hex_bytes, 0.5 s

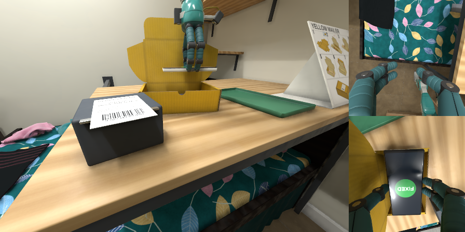R 46 9 396, 1 100 -1, 13 -1 -99, 68, tips 0 -46 145, 12 40 146, -12 39 146. L -436 -5 70, -8 98 17, 90 0 45, 39, tips 0 29 145, 12 -28 146, -12 -28 146. Base. Head -26 24. Camera 979, 0 41 91, 100 0 0

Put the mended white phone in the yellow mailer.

6A77F7B137FB7F3802938800800800800800800800800800800800800800800800AF6800800800800800800800800800800800800800800
